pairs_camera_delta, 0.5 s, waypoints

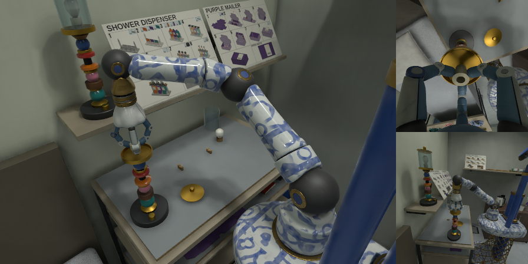R -185 47 750, 5 84 54, 98 7 -21, 25, tips 0 -22 132, 16 9 132, -17 10 132. Base. Camera 734, -5 -84 -54

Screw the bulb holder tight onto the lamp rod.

position x=-1 y=+0 z=-1 rotation rx=+2.5 ry=+44.6 rz=+28.6 grip=-15 thumb thumb_x=+0 thumb_y=+4 thumb_z=-2 index index_x=-6 index_y=-4 index_z=-4 middle middle_x=+6 middle_y=-4 middle_z=-4 | base forward=+0 left=+0 turn_left=+0.0
